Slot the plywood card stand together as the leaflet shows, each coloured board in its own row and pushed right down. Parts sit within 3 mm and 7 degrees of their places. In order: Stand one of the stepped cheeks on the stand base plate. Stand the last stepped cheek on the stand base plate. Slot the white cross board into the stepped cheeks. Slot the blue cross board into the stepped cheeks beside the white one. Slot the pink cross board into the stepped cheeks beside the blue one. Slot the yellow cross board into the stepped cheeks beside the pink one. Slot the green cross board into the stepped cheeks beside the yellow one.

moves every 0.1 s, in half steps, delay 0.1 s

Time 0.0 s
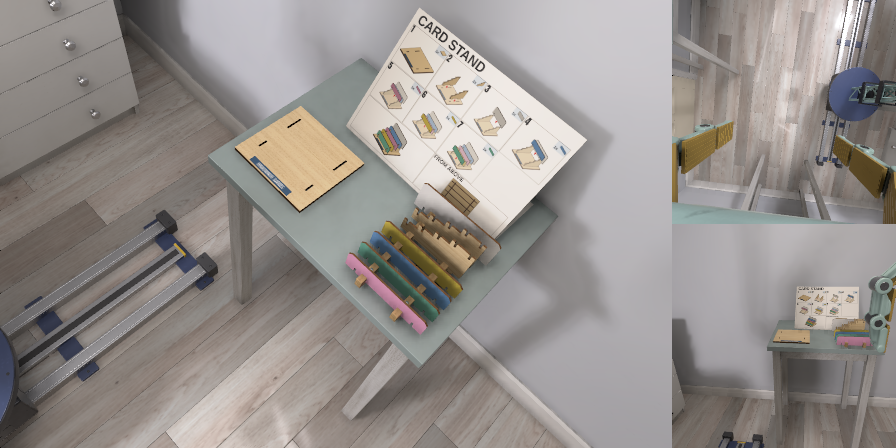C559 R432659242500600500429500571176e372479279

hold
B503500500
B511500500
B522500500
B533500500
B543500500
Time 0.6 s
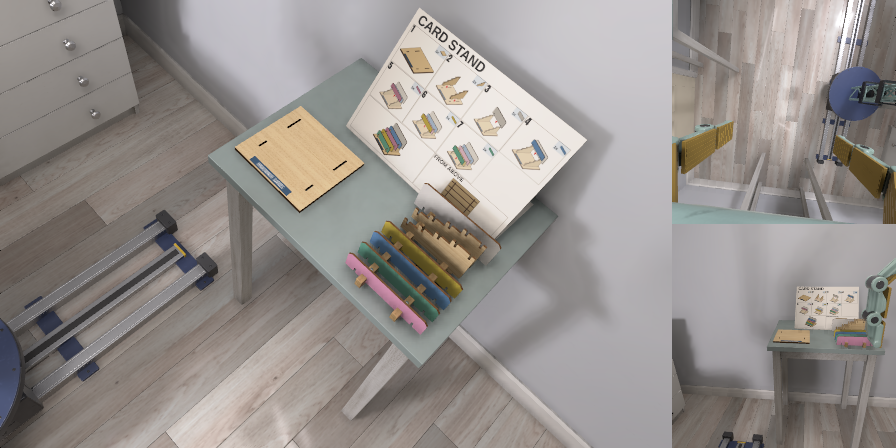C559 R436659246500600500429500571176e375479281

B551500501
B558500501
B562500501
B565500500
B566500500
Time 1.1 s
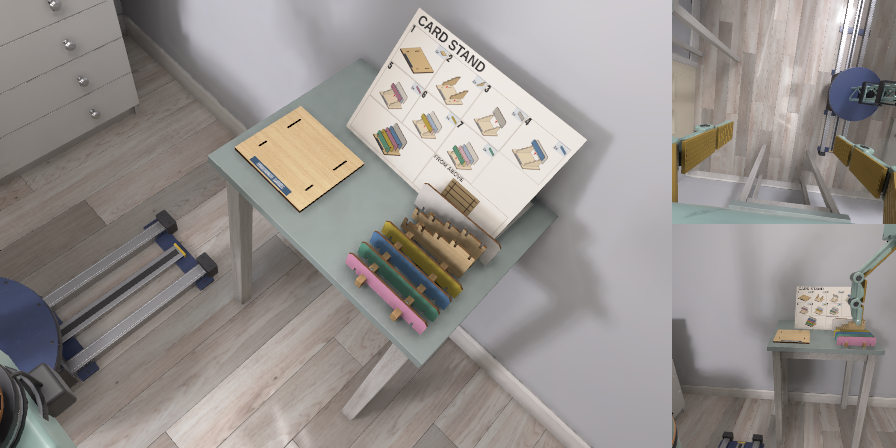C559 R456659266500600500429500571176e394479300

B566500500
B563500500
B557500501
B550500501
B542500500
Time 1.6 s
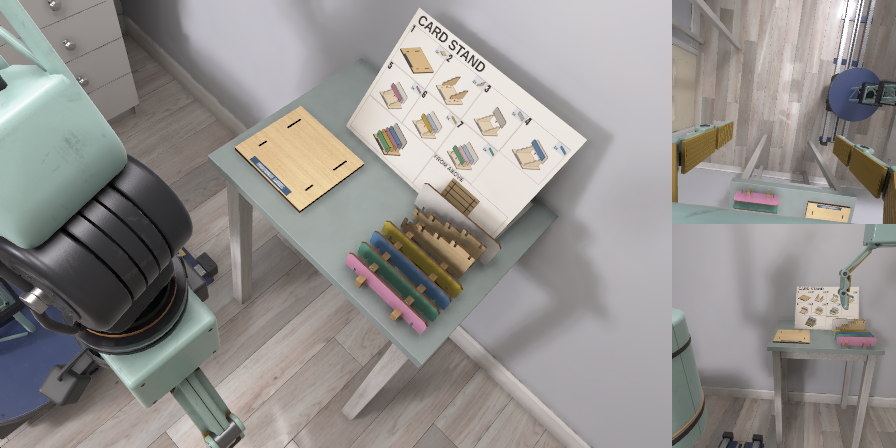C559 R479659289500600500429500571176e417479324

B533500500
B523500500
B511500500
hold
hold
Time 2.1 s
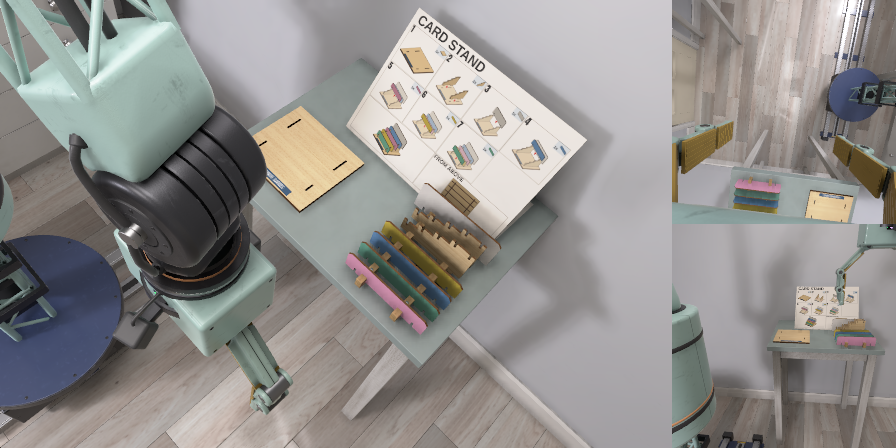C559 R488659298499600500429500571176e428480335

hold
hold
hold
R511504509500506500460
R526508520500512500460
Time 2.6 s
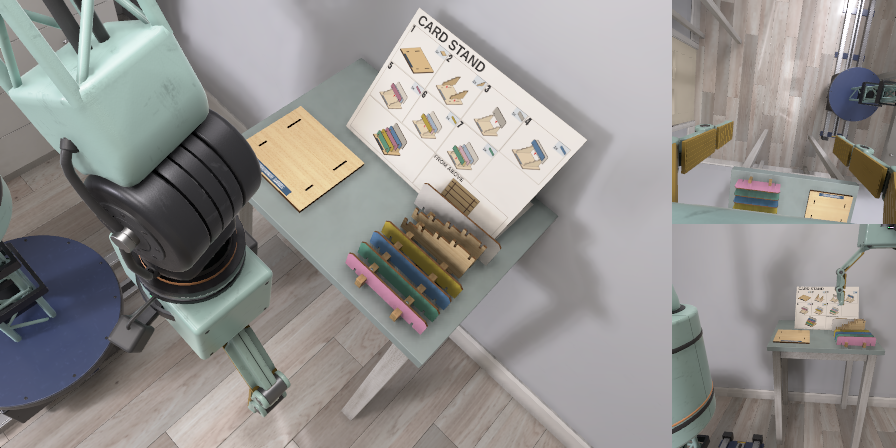C559 R488659298500600500429500571176e428479335

R551514538500522500460
R570518554500532500460
R587522567500540500460
R596524574500544500460
R600526576500544498460
